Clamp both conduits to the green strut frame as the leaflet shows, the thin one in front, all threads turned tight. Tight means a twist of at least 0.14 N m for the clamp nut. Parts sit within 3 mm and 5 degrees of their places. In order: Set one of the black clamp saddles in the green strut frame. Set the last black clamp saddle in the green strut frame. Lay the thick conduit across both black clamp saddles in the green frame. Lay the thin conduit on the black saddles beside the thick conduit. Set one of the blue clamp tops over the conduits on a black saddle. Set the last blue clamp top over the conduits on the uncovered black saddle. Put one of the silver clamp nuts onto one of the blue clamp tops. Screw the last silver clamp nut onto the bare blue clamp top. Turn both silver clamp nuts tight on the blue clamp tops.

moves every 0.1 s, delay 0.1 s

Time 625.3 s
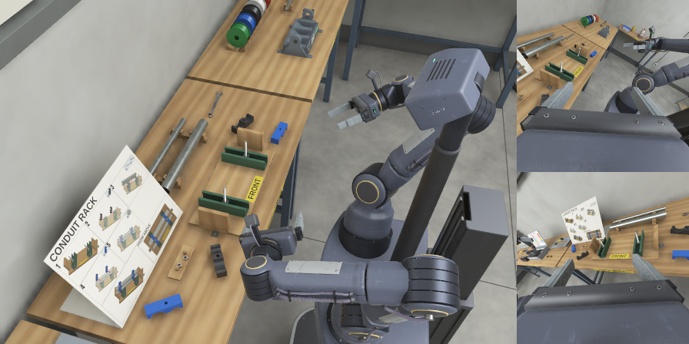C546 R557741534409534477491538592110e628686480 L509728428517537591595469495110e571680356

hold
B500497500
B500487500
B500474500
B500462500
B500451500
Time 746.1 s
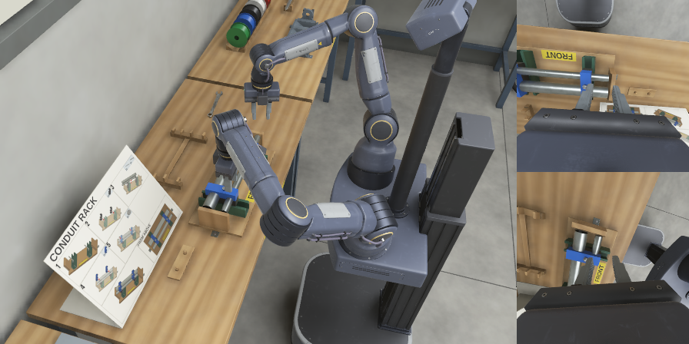C546 R502763563500600500600500507035e575684584 L480763487500600500471500404035e515715417

hold
hold
hold
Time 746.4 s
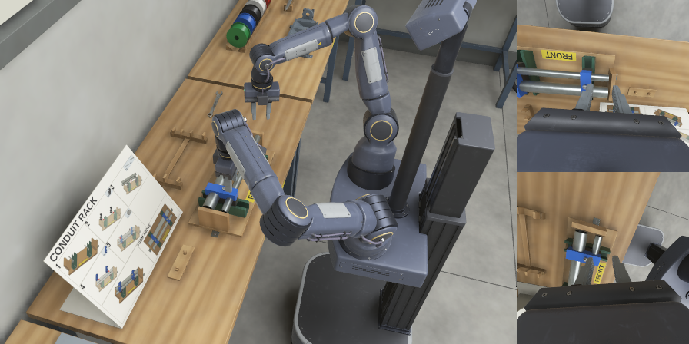C546 R502763563500600500600500507035e575684584 L480763487500600500471500404035e515715417

done
